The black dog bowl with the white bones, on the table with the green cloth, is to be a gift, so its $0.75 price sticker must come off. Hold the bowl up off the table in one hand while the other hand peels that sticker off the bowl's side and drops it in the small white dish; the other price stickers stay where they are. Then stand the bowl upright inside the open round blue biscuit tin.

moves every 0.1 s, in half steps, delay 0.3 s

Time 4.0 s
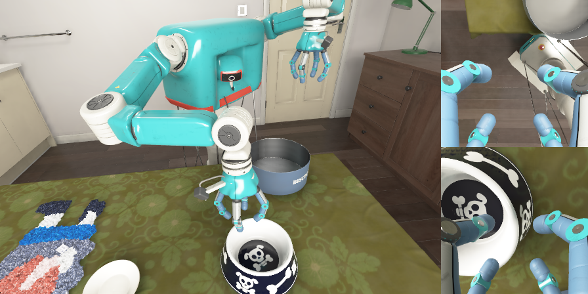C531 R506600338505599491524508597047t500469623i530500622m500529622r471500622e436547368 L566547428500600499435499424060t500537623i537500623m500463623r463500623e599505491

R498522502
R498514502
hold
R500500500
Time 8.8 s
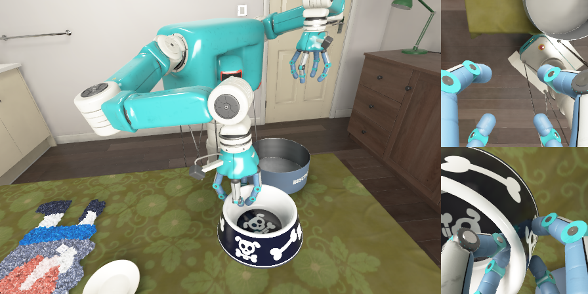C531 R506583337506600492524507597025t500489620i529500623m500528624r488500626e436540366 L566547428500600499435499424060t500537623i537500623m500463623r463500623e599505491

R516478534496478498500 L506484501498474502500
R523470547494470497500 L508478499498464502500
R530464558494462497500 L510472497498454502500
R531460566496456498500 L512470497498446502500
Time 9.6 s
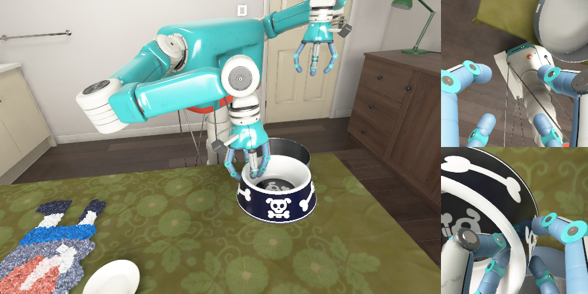C531 R515575354511599491484511598025t500489619i529500623m500528624r488500626e440538365 L570540426498600497477496403060t500537623i537500623m500463623r463500623e600500493

R533460568494452497500e535486494 L512468497498444502500
R535460570496452498500e541482494 L512468497498444504500
R535460570496454496500e543484495 L512470497498444504500
R533460568496454496500e547476497 L511472495498444502500
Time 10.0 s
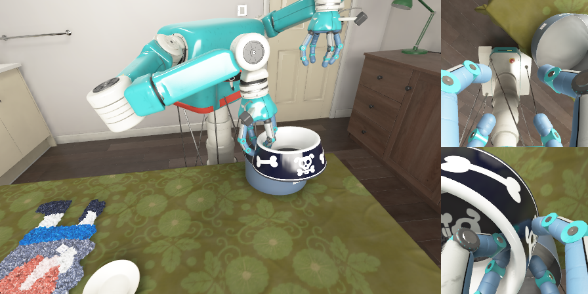C531 R524566370515599492447515583025t500489619i529500623m500528624r488500626e447536364 L573533425497600494524495403060t500537623i537500623m500463623r463500623e599496494

R533460568496454498500e547468497 L503476492498444502500
R533458568494454497500e552470500 L493480491498444504500
R533460570494454497500e552466502 L477496488498444504500
R533462568496454498500e552468504 L466504482498446502500
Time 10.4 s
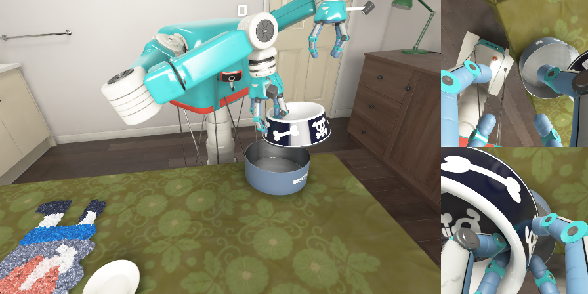C531 R531559383518598495425517563025t500489619i529500623m500528624r488500626e457530363 L575528423498600491558494419060t500537623i537500623m500463623r463500623e598492495

R530464560496458496500e551476508 L458508481498452502500
R525468553498466496500 L460512484498458502500
R518476538498476498500 L469510489500470502500
R511484525498484498500 L479504494500480502500
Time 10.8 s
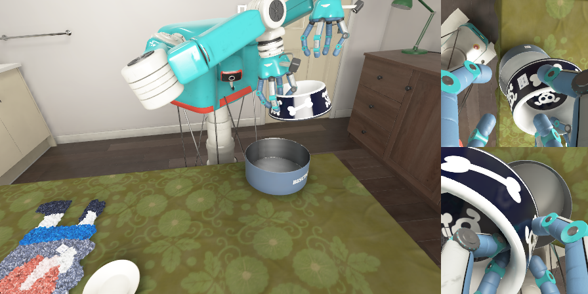C531 R538552397521598498408520534025t500489619i529500623m500528624r488500626e469524364 L569529420499599489585495447060t500537623i537500623m500463623r463500623e594491492

R503490512500492498500 L488500497
R500492504
hold
hold
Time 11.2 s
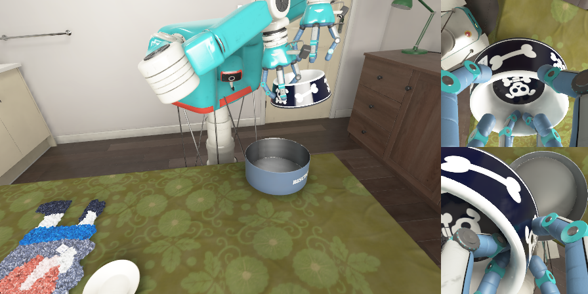C531 R541549403522598500405521521025t500489619i529500623m500528624r488500626e475523365 L564531418499599489592496462060t500537623i537500623m500463623r463500623e591491490

L500502498500506498500t500495500i496500500m500504500r504500500
L503508492502516496500t500493499i491500498m500509498r509500498
L506518485505528494500t500497500i497500500m500503500r503500500
L508526479505538492500t500493499i490500498m500510498r510500498
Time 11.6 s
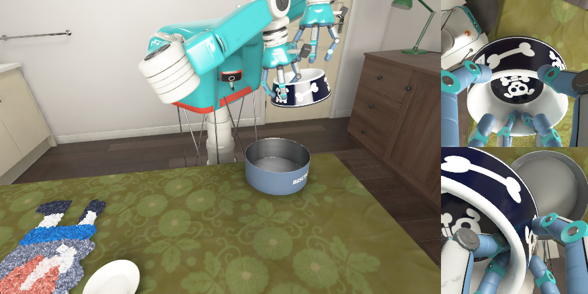C531 R541549403522598500405521521025t500489619i529500623m500528624r488500626e475523365 L564531417500599489592496460058t500536623i536500623m500464623r464500623e591491490

L510532479505538492500t500501501i501500501m500499501r499500501
L510534481505532492500t500501500
L507534487502520496500t500503500i504500501m500496501r496500501
L507532495500510498500
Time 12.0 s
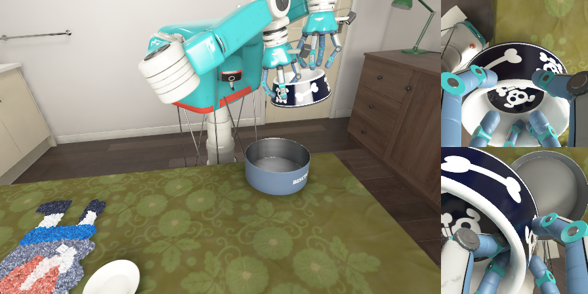C531 R541549403522598500405521521025t500489619i529500623m500528624r488500626e475523365 L567538413502600493577493437046t500530623i529500623m500471623r471500623e588495485

L504524498
L502514500t500496500i495500500m500505500r505500500
hold
L498500502t500495500i499500500m500505500r505500500
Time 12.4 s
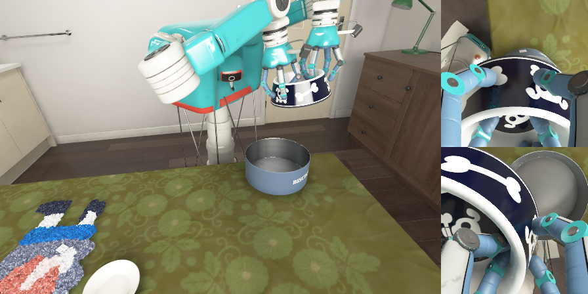C531 R541549403522598500405521521025t500489619i529500623m500528624r488500626e475523365 L568544411503600493572493431051t500532623i532500623m500468623r468500623e588499484

L498498502t500501500i501500500m500505500r505500500
Lm500505500r505500500
Lm500505500r505500500
Lm500505500r506500500
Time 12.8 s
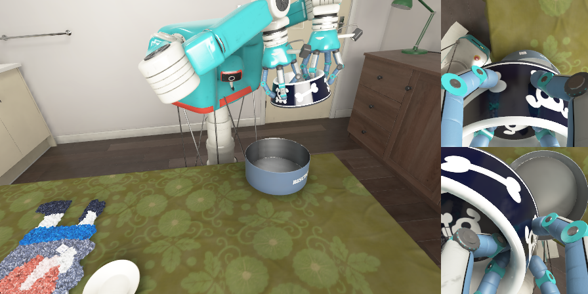C531 R541549403521598500405521521025t500489620i529500623m500528624r488500626e475523365 L569545411504600493572493431042t500529623i530500624m500474623r474500623e588499484

Lm500506500r506500500
Lm500506500r506500500
Lm500506500r506500500
Lm500506500r506500500
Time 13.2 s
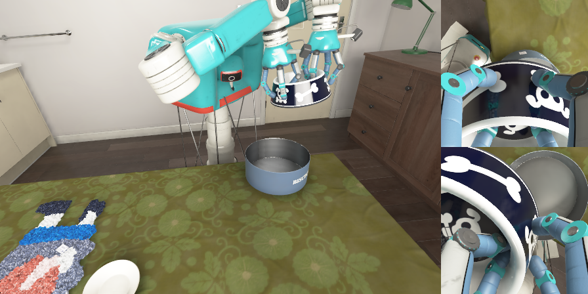C531 R541549403521598500405521521025t500489620i529500623m500528624r488500626e475523365 L569545411504600493572493431038t500531623i531500624m500480623r480500623e588499484

Lm500506500r506500500
Lm500506499r501500499
Lt500494498i490500497m500509495r509500495
Lt500483494i475500490m500521486r522500486
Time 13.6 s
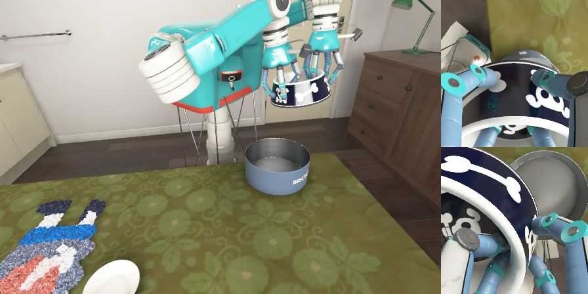C531 R541549403522598500405521521025t500489620i529500623m500528624r488500626e475523365 L569545411504600493572493431032t500531623i531500624m500486624r486500624e588499484

Lt500474488i464500480m500531475r532500476
Lt500473487i461500477m500532473r532500474
Lt500474487
Lr532500473
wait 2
R498498502t500514490i464500479m500464478r536500469
Rt500502498i477500490m500477490r517500486
Rt500487503i494500498m500495498r493500496
Rt500481504i501500500m500502500r483500498
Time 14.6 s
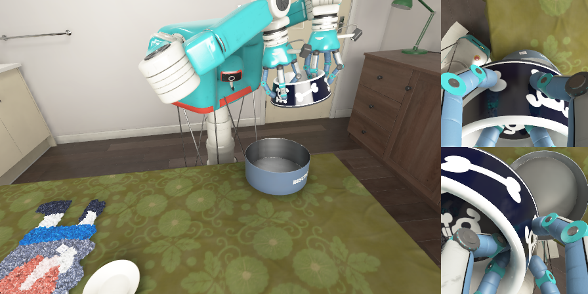C531 R541549403522598500405521521025t500489619i529500623m500528624r488500626e475523365 L569545411504600493572493431026t500528622i530500623m500489623r489500622e588499484

Rt500481504r481500499
Rt500490501i502500500m500503500r483500500
Rt500497500r494500500
Rt500501500r500500501
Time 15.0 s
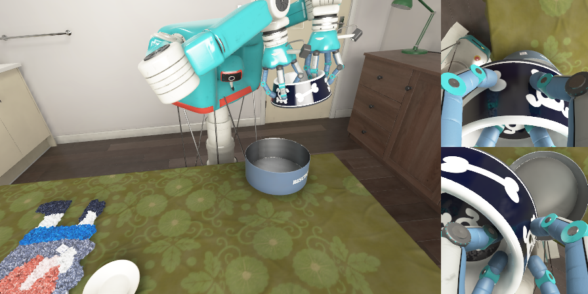C531 R541549403522598500405521521043t500472623i529500623m500528623r475500623e474523365 L569545411504600493572493431026t500528622i530500623m500489623r489500622e588499484

R498494502t500501500
R496488502r502500500e496486500
R494476503e492468499
R492464503e494462499
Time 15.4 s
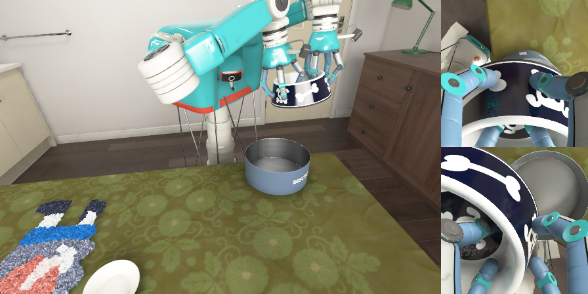C531 R541549403522598500405522521047t500470623i530500623m500530623r469500623e474523365 L569545411504600493572492431026t500528622i530500623m500489623r489500622e588499484

R490452503500500502500e496464502
R486446501e496462504
R484450500e488460503
R486462501e484462502
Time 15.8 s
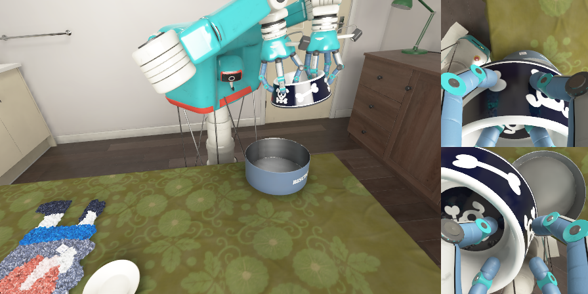C531 R540542403522598500405521521047t500470623i530500623m500530623r470500623e473516365 L569545411504600493572492431026t500528622i530500623m500489623r489500622e588499484

R492474501
R496488502
hold
hold
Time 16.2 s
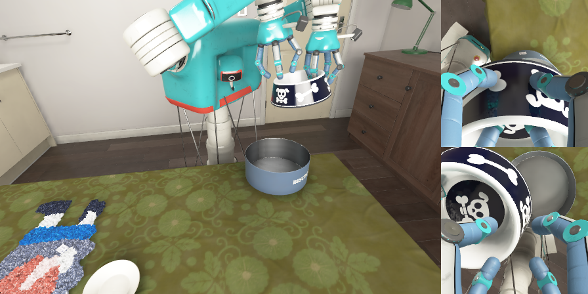C531 R537534403521598500405521521047t500470623i530500623m500530623r470500623e471508365 L569545411504600493572492431026t500528622i530500623m500489623r489500622e588499484

hold
Rt500498501i503500501m500502501r497500501
Rt500488503i514500503m500512503r486500503
Rt500473503i543500499m500527503r460500500
Rt500467500i552500491m500535500r448500492
Rt500472497i544500486m500531497r454500486
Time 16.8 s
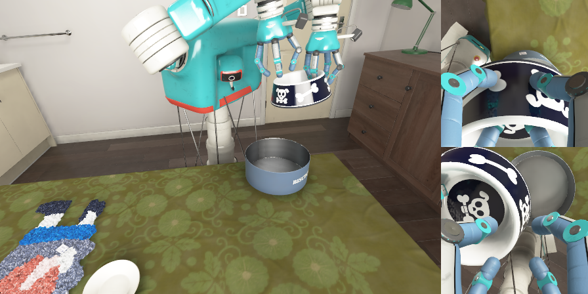C531 R537534403521598500405521521054t500466625i534500625m500533625r466500624e471508365 L569545411504600493572492431026t500528622i530500623m500489623r489500622e588499484

Rr470500485
Rt500491497i513500492r485500489
Rt500496499i507500495r492500493
Ri506500495r497500497
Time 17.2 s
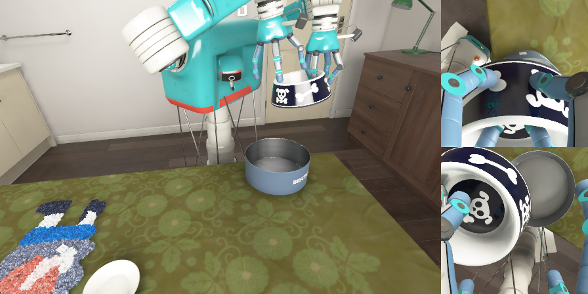C531 R537534403521598500405521521122t500433625i584500617m500568625r415500617e471508365 L569545411504600493572492431026t500528622i530500623m500489623r489500622e588499484

R498496502t500511500m500492499 L498496502502498502500
R496494502t500513500m500488499 L496496504504494502500
R492490499498498500500t500511499m500490499 L493498505505488507500
R488488499t500508499m500490499 L493500505509482509500
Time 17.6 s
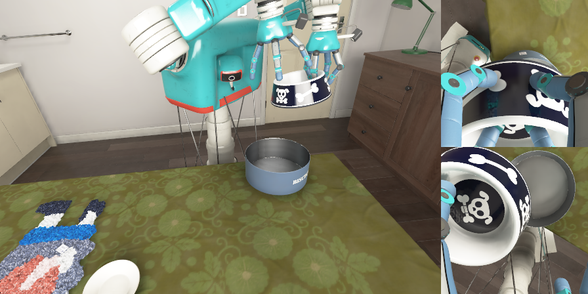C531 R537534403521598500405521521126t500430624i595500609m500570624r407500611e471508365 L569545411504600494573493432026t500528622i530500623m500489623r489500622e588499484

R486484501498498500500t500506500m500488500 L493502507515474512500
R482482498496498500500t500505500m500488500 L491504509517470514500
R480482498496498500500t500505500m500488500 L489506511516468516500
R482482498496496500500t500506500m500488496e482482502 L489506511518466518500
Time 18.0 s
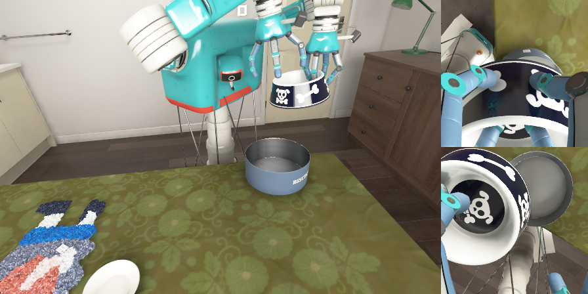C531 R536532402521598500404521520101t500443623i596500608m500557623r407500611e469507365 L568546412499600499580500439026t500528622i530500623m500489623r489500622e586501482

R482482498t500507500m500488493e479476504 L489506511518466518500
R482482498498498502500t500508500m500486489e479476504 L489504511518466516500
R486484501496498502500t500508498m500488491e488482503 L489504511518466516500
R491490505t500508496m500489495 L491506511518468516500
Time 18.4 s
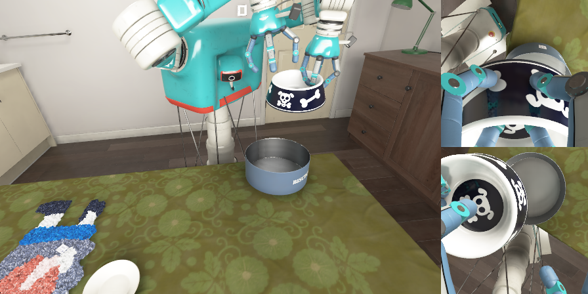C531 R532529402522598497404522517079t500450623i596500608m500542621r407500611e465504366 L565548414486598511591517462026t500528622i530500623m500489623r489500622e583504479

R499496508498498500500t500510493m500496498 L491506511518468516500
R503504512t500513490m500495500 L491506511516466516500
R506508515498498500500t500512492m500497500 L491506511516466516500
R510510517498498500500t500508496 L491504511518466516500
